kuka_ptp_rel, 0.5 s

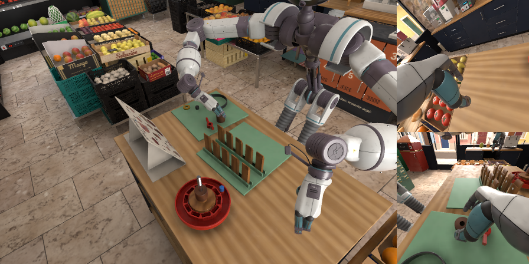R joints 103 61 -100 110 128 -62 -40, 492 -174 941, -52 7 -85, 13 99 0, 42, tips 22 15 153, 21 101 155, 8 54 93. L joints 69 70 -39 105 47 -83 60, 720 535 1045, 0 0 -100, -83 -56 0, 35, tips 22 -20 153, 22 -96 155, 9 -55 92. Torso joints 484. Base. Camera 1136 698 1806, -36 -64 -68, -82 56 -10

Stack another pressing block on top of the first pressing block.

R: PTP_REL {A1 -2.28, A2 -0.55, A3 -0.09, A4 -0.96, A5 -1.52, A6 1.28, A7 -1.32}
R: GRIP(42.1)
L: PTP_REL {A1 -0.04, A2 0.08, A3 0.02, A4 0.06, A5 0.04, A6 0.04, A7 0.03}
L: GRIP(35.3)
